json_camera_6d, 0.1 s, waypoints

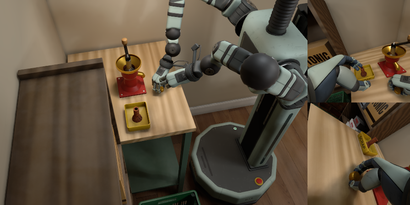R 33 -66 1352, 1 62 79, -66 60 -46, 23, tips 13 20 104, 20 55 105, 6 55 105, -8 34 55. L 59 -87 1098, -23 11 97, 91 -33 25, 42, tips 13 -12 104, 20 -66 105, 5 -66 105, -9 -34 55. Base. Camera 1833, -2 -62 -78
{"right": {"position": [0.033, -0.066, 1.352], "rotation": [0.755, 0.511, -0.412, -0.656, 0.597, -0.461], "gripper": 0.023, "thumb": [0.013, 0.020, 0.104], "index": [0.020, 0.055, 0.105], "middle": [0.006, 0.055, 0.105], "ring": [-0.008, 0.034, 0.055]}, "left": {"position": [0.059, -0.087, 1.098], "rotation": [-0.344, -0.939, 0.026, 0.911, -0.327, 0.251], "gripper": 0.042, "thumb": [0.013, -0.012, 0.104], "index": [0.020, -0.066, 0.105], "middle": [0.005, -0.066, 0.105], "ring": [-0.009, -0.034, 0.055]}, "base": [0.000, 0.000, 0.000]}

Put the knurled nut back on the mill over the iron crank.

{"right": {"position": [0.033, -0.066, 1.352], "rotation": [0.751, 0.514, -0.415, -0.660, 0.595, -0.459], "gripper": 0.007, "thumb": [0.014, 0.033, 0.101], "index": [0.019, 0.050, 0.104], "middle": [0.005, 0.050, 0.103], "ring": [-0.008, 0.034, 0.053]}, "left": {"position": [0.059, -0.087, 1.098], "rotation": [-0.339, -0.940, 0.024, 0.913, -0.323, 0.249], "gripper": 0.042, "thumb": [0.013, -0.012, 0.104], "index": [0.020, -0.066, 0.105], "middle": [0.005, -0.066, 0.105], "ring": [-0.009, -0.034, 0.055]}, "base": [0.000, 0.000, 0.000]}
